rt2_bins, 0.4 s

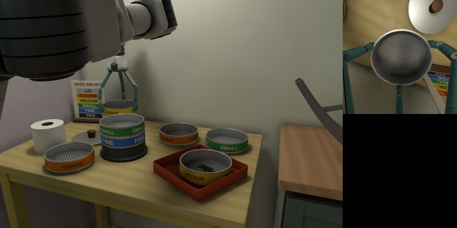R 700 30 92, 0 0 -100, 20 98 0, 133, tips 0 -70 200, 67 37 200, -63 35 200. Base. Camera -246 -472 385, 91 28 -30, 29 -96 -1

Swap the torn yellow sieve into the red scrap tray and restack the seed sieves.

0 74 99 161 129 128 151 83 128 128 128 128 129 128 128 130 128 128 128 128
